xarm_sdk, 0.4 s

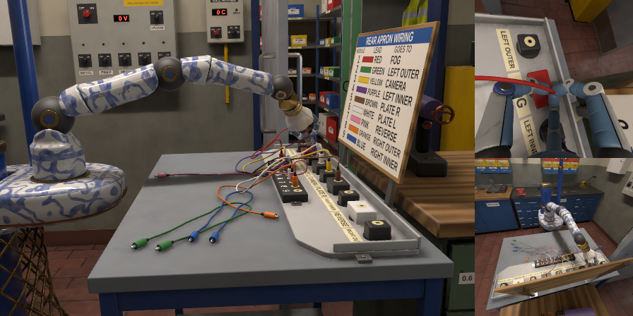R 816 207 925, 48 50 -73, 76 -65 6, 2, tips 0 -15 132, 6 1 133, -4 3 133. Base. Camera 520 -1242 1203, 3 97 -22, 100 -4 -3
arm.set_servo_cartesian([815.8, 207.3, 924.9, 175.5, -43.2, 52.7])
arm.set_gripper_position(11)
arm.move_thumb(0.0, -15.5, 132.2)
arm.move_index(6.4, 1.0, 132.7)
arm.move_middle(-4.0, 2.8, 133.0)
base.move(0.0, 0.0, 0.0)

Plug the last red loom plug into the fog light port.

arm.set_servo_cartesian([814.1, 210.9, 908.9, 175.5, -42.8, 52.8])
arm.set_gripper_position(8)
arm.move_thumb(0.0, -4.3, 126.0)
arm.move_index(-9.4, -4.9, 120.6)
arm.move_middle(10.3, -6.0, 119.9)
